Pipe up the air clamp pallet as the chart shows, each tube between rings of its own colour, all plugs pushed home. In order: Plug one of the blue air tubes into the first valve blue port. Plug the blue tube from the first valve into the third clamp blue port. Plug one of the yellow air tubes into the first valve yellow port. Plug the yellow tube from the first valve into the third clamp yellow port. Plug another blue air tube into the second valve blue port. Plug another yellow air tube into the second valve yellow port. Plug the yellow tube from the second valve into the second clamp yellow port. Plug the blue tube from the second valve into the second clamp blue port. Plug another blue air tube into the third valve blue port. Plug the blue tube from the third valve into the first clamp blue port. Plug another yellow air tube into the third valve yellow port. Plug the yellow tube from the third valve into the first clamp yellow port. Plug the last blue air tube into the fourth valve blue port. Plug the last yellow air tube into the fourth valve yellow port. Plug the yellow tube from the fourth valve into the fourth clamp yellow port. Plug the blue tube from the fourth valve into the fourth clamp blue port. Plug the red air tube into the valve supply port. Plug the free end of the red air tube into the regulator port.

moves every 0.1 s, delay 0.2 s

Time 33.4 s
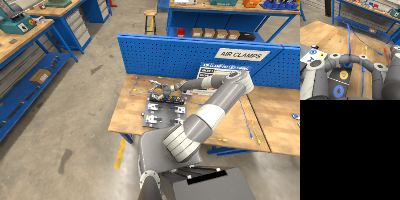C559 R501696389407536498490480598000t500488658i530611667m500507661r470618663e601598335

R502502501t500487501i500512491m500515499r500507494
R502499501t500487500i500510492m500517500
R502498500t500486501m500515501
R502498500t500493500m500506501
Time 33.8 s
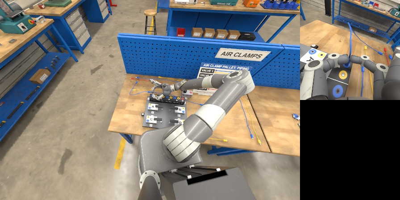C559 R501695388407538498490480597015t500480658i530622659m500518659r470624658e601596333

R507499500t500498500
R514498502
R518496513502497494500
R518495526504492487500t500501500
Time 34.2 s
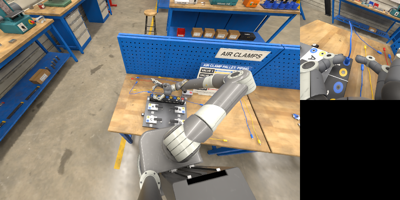C559 R505695389407537498490480597027t500473658i530625657m500524660r470625657e602595332

R507496538505488481500
R495498546506487476500
R484500547508486475500e441478535
R476502544509486476500
